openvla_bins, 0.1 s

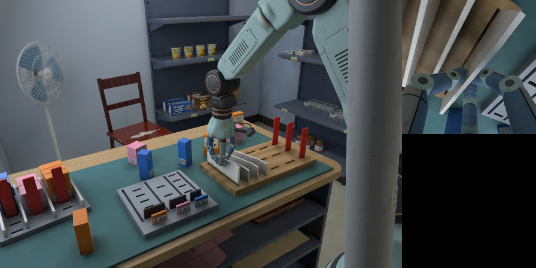R 64 84 913, 2 92 40, -85 22 -47, 1, tips 0 -11 146, 5 5 145, -5 5 145. Base. Camera 1378, -3 -92 -40

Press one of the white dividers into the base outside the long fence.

122 124 122 128 128 128 56 128 127 128 128 128 128 128 128 128 128 128 128
